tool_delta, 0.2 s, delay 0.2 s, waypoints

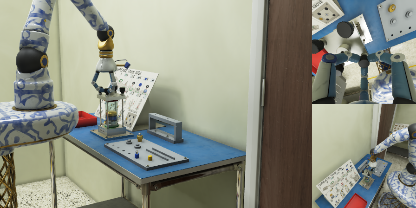R -212 278 1749, 0 100 0, -38 0 -92, 20, tips 0 -18 132, 16 8 132, -15 9 132. Base. Camera 472, 0 19 98, 100 0 0

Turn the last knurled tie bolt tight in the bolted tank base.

R500500501499500450511t500493500i506503499m495504499 B500500500
